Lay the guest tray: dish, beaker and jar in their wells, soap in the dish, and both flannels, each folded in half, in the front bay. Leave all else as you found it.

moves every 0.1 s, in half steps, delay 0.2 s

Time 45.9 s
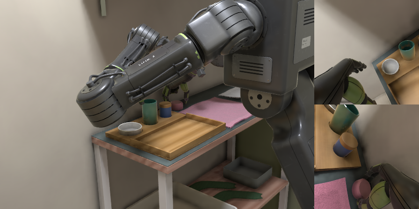C519 R517627627499598519400500496047t515514624i524577625m506576625r490540565l479539559e613584603 L474589535500600501574501433096t515512623i521394624m504394625r487393622l472396602e469564449

R502482498t502522496i499488499m500488498r500500497l501501497 L493500486502500502500
R504464498m500488497r500500497 L483502473504500506500
R506438494r500500497l500500498 L467506454509500510500
R508416492r500500497l500500498 L457508436513500513500
R507400490 L450510427513500515500
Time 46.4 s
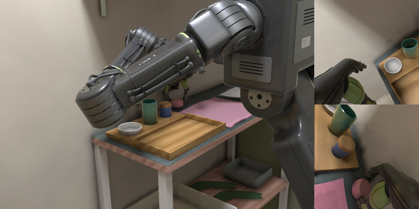C519 R517620627499598519400500496046t515515624i524576626m507576625r490540560l479540555e614582604 L469590530496600504574505433096t515512623i521394624m504394625r487393622l472396602e470561439

R507400486500498500500t502523496m499489497r500501497l500501498 L452510430513502513500
R490416466500494500500 L463508446511502509500
R473440443500490500500 L476504465506500508500
R456468424498486498500 L489500485
R447488415498484500500i498488498m500491498r499501499l500501499
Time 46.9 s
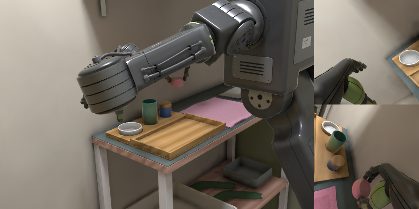C519 R515598620498598519400500492045t515515624i524577626m506574625r491541557l479541552e609576609 L458592515485598513572520434096t515512623i521394624m504394625r487393622l472396602e477543415

R445498411500482500500
R447498411500482500500 L502498500
R447496411500484500500r500502499
R447498411500484500500
R445498411500484500500
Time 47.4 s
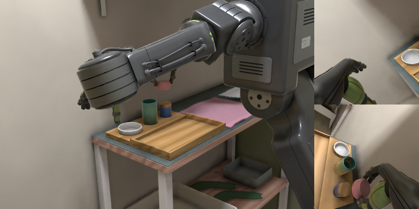C519 R500596596496598518403500477045t515515624i524577626m505574625r490542556l478542551e593578604 L457593514485598514572520434096t515512623i521394624m504394625r487393622l472396602e478542415

R445498413500484502500
R447498413500482502500
R447498413500482502500
R449504417500484500500
R452512426500486500500
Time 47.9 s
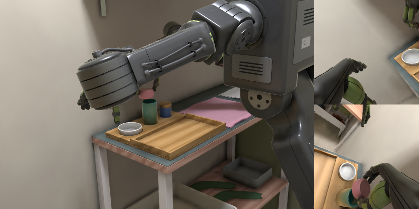C519 R484597572493598518408500461045t515515624i524577626m505574625r490543556l478542551e575578595 L457593514485598513572520434096t515512623i521394624m504394625r487393622l472396602e478542415

R463530450500490502500
R475546473498494502500
R486556495
R492558506
R496550508
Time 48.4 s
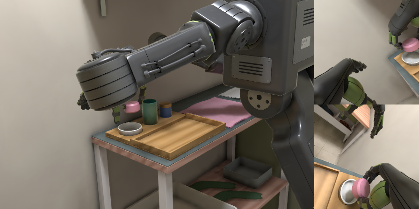C519 R474607561491598517411500454045t515515624i524577626m505574625r490543556l478542551e568580587 L457593514485598513572520434096t515512623i521394624m504394625r487393622l472396602e478543415

R498536504
R500518502
hold
hold
hold
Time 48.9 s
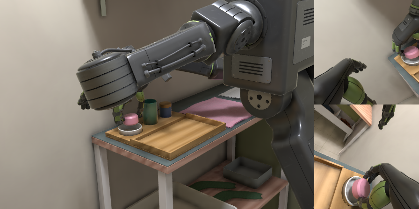C519 R473615562491598516411500454045t515515624i524577626m505574625r490543556l478542551e569582586 L457593514485598514572520434096t515512623i521394624m504394625r487393622l472396602e478542415

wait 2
R504498502 L504496500
L506496502502500500500
R504496502 L504496502
Rt501522496m501491498
hold
R502498500502500500500
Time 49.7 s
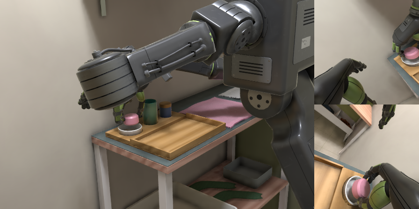C519 R474615562491598516411500454045t515515624i524577626m506574625r490543556l478542551e570582586 L457592515485598514572521434096t515512623i521394624m504394625r487393622l472396602e478542415

R502502500504500504500
R502506500506500508500
R500512500509500510500
R500516500509500510500
R500520500
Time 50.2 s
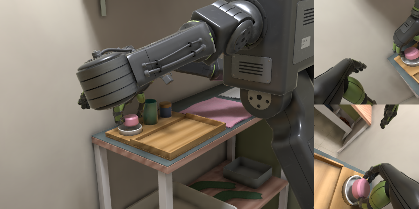C519 R473617562487597521411498454045t515515624i524577626m506575625r490543556l478542551e571584585 L457592515485598514572521434096t515512623i521394624m504394625r487393622l472396602e478542415

R502524502
R502522500
R502518500500500502500
R502510500
hold
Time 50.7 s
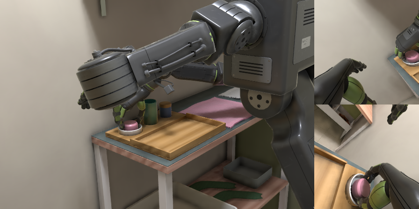C519 R473623562484596523411496454045t515515624i524577626m506575625r490543556l478542551e573586584 L457592515485598514572521434096t515512623i521394624m504394625r487393622l472396602e478542415

hold
Rt501517497i498490498m500493498
Rt500506500i499497500m500498500
Rt500499500i500501500m500501500
Rt500496500i500503500m500503500
Rt500494500i500505500m500505500
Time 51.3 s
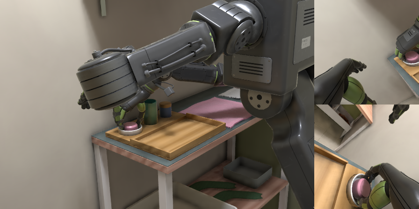C519 R473624562484596523411496454046t515515625i524577626m506575626r490543556l478542551e573586584 L457592515485598514572521434096t515512623i521394624m504394625r487393622l472396602e478542415

Ri500506500m500507500r500498504l500499504
Rt501494500l500499503
Rt501493500i500506500m500502500r500498507l501498506
Ri500507500l500499503
Rt500492500i500507499r500500504l500500503
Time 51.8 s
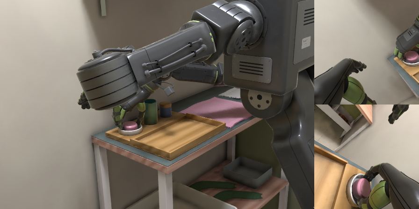C519 R473623562484596523411496454051t515515624i524579626m506583626r490541559l478541554e573586584 L457592515485598514572521434096t515512623i521394624m504394625r487393622l472396602e478542415

Rt500491500i500508499r500500502l500500502
Rt500490500r500500502
R504500500i500508500
R506486500t500489500r500500502l501500501
R508470498i501509501r500499501
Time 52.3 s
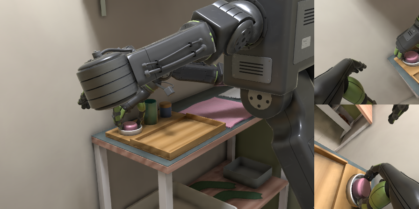C519 R473623562484596523411496454052t515514624i523580625m506582626r490541565l478540558e573586584 L457592515485598514572521434096t515512623i521394624m504394625r487393622l472396602e478542415

R517452487496508496500t500491499i501503500
R529440474492514494500t500504500i500496500
R538444464488522493500t500507500i500494500
R546454460483528491500t500507500
R548460459481530491500t500504500
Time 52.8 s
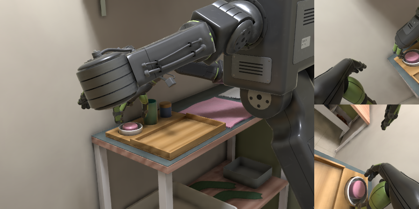C519 R477613558488597520408497461063t515506624i524585625m506582626r490540566l479540559e573586584 L457592515485598514572521434096t515512623i521394624m504394625r487393622l472396602e478542415

R548460459482530493500
R546464461484530493500
R540468466484526495500
R533474474488520497500
R523482483492512498500e496500498
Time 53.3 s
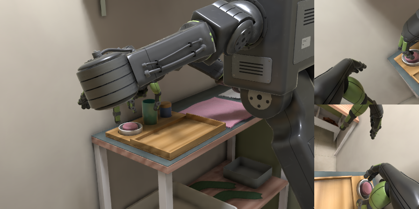C519 R488604548498600507401499485056t515511624i524582625m506582626r490540566l479540559e574590579 L457592515485598514572521434096t515512623i521394624m504394625r487393622l472396602e478542415

R512490491496506498500e496494506
hold
hold
hold
hold
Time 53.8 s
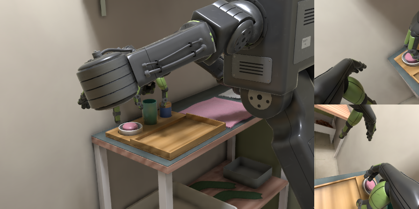C519 R493600544500600500400500496056t515511624i524582625m506582626r490540566l479540559e574590578 L457592515485598514572521434096t515512623i521394624m504394625r487393622l472396602e478542415

hold
B499497499
B496490496
B491479491
B485467485
B481457481
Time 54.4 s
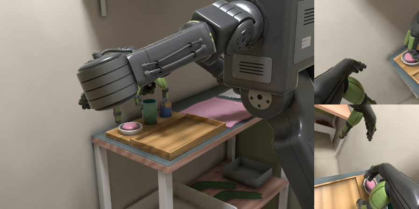C519 R495600545500600500400500497056t515511624i524582625m506582626r490540566l479540559e579590580 L459593516485598515572521434096t515512623i521394624m504394625r487393622l472396602e481543418

L512492503 B478450478
B476445476
B473441474
B473441474
B474442474
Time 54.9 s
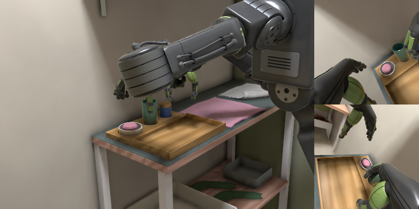C519 R526600563500600500400500505056t515511624i524582625m506582626r490540566l479540559e613590591 L488592537486598516566521428096t515512623i521394624m504394625r487393622l472396602e502542438

B476445475
B478450478
B481458481
B485467485
B490477490
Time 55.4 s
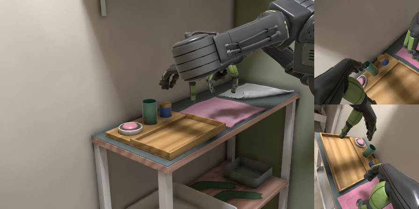C519 R562600580500600500401500514056t515511624i524582625m506582626r490540566l479540559e650590599 L522592558487598517559521422096t515512623i521394624m504394625r487393622l472396602e526542457

B495488495
R496500498
hold
hold
hold
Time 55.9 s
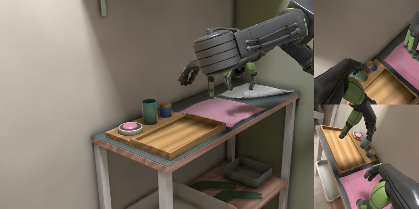C519 R572600585500600500401500516056t515511624i524582625m506582626r490540566l479540559e658590601 L532592563488598517557521421096t515512623i521394624m504394625r487393622l472396602e531542461

hold
hold
hold
hold
hold
